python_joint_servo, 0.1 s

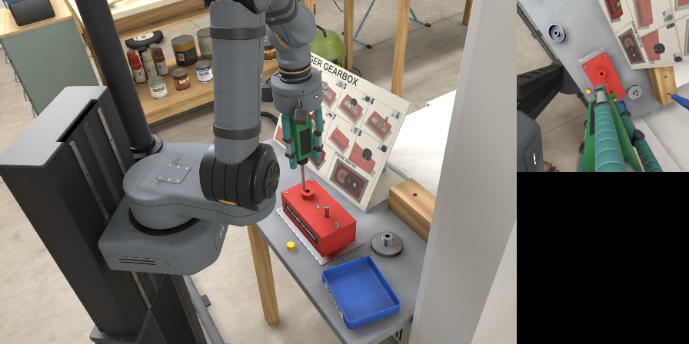R joints 10 -87 11 127 -15 49 -77, 280 235 1089, 2 -1 -100, 60 80 1, 47. Torso joints 881. Base. Camera 392 -555 1722, -21 74 -64, 98 17 -11
arm.servo_j([0.174, -1.523, 0.189, 2.222, -0.255, 0.852, -1.351])
arm.gripper.move(0.047)
torso.move(0.881)
base.move(0.000, 0.000, 0.000)

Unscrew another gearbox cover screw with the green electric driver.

arm.servo_j([0.092, -1.575, 0.222, 2.193, -0.239, 0.843, -1.223])
arm.gripper.move(0.038)
